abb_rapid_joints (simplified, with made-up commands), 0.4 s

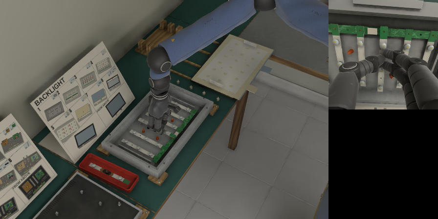R joints 91 23 -112 87 -69 2 63, 819 -93 52, -1 0 -100, -1 100 0, 0, tips 0 -9 176, 15 8 178, -15 8 178. Torso joints 749. Base. Camera 235 790 1304, 37 -57 -74, -84 -54 0
MoveAbsJ [90.9,23.2,-111.9,86.8,-68.9,2.1,63.3], v10, fine, tool0;
g_MoveTo 0.0;
Set_thumb [0.0,-8.6,176.4];
Set_index [15.2,8.1,178.1];
Set_middle [-15.2,7.9,178.4];
Set_torso [749.1];
Set_base [0.0,0.0,0.0];

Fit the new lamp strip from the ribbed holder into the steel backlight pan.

MoveAbsJ [90.7,23.4,-111.8,86.9,-68.5,1.6,63.3], v10, fine, tool0;
Set_thumb [0.0,6.1,169.4];
Set_index [15.2,-2.7,173.6];
Set_middle [-15.2,-4.1,173.0];
